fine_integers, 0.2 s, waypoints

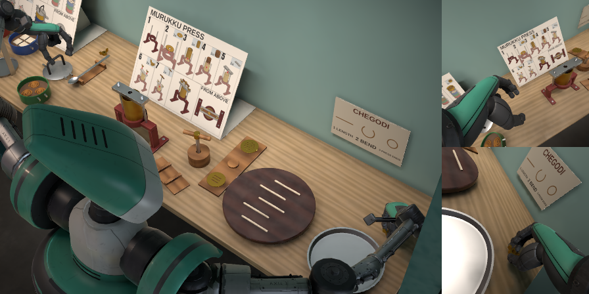R 645 -407 37, -1 0 -100, 81 59 -1, 9, tips 16 32 124, 25 56 125, 6 57 125, -10 42 56, -22 42 51. L 436 649 274, -4 -29 -96, -100 9 1, 44, tips 15 -17 124, 23 -76 125, 6 -76 125, -10 -40 66, -21 -39 60. Base. Camera -354 -695 1445, 50 45 -74, 63 -77 -4
64514,-40676,3721,-14273,-27944,81,907,1581,3221,12417,2482,5572,12549,568,5685,12470,-974,4248,5593,-2200,4201,5124,43633,64890,27438,19594,-21412,2831,4420,1471,-1704,12432,2332,-7629,12544,631,-7620,12523,-1007,-4014,6617,-2107,-3867,5976,0,0,0

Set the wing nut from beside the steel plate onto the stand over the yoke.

64593,-40685,5196,-14269,-27938,67,0,1799,4430,12039,2240,4770,12267,589,5155,12186,-984,4229,5600,-2138,4118,5205,43655,64864,27448,19592,-21416,2832,4429,1478,-1692,12433,2329,-7635,12542,625,-7652,12515,-1012,-3978,6539,-2076,-3858,5983,3,0,0
